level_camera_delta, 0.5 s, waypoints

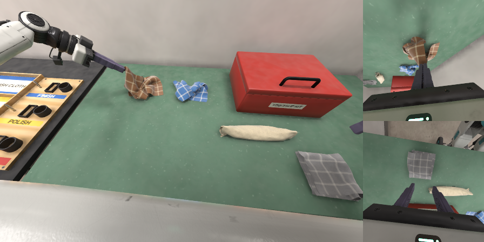R 500 285 174, -9 100 1, -99 -9 12, 60. L -275 330 528, 64 71 31, -43 0 90, 2. Base. Head 6 54. Camera 1268, 0 81 58, 100 0 0

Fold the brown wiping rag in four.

R500500500501500501500 L509460483500501500498 B500500500
